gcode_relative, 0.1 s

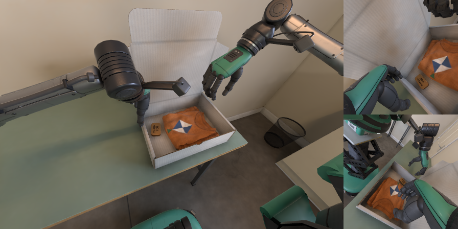R 409 -318 182, 0 -9 -100, -1 100 -9, 32, tips 15 23 124, 21 70 125, 4 70 125, -13 71 122, -28 72 109. L 446 -67 129, 0 7 -100, -93 36 3, 60, tips 15 -9 124, 21 -84 125, 4 -84 126, -13 -84 122, -28 -86 110. Base. Head -22 36. Camera 170 -33 423, 61 -30 -73, -37 -93 8

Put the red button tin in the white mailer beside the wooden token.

T1 G91 G1 X0.0 Y0.0 Z0.0 A0.0 B0.0 C0.0 S31.7
T2 G91 G1 X-0.2 Y14.7 Z2.7 A-0.8 B0.1 C0.3 S55.3
T2 M100 (thumb) 0.0 5.3 0.0
T2 M100 (index) 0.0 -2.8 0.0
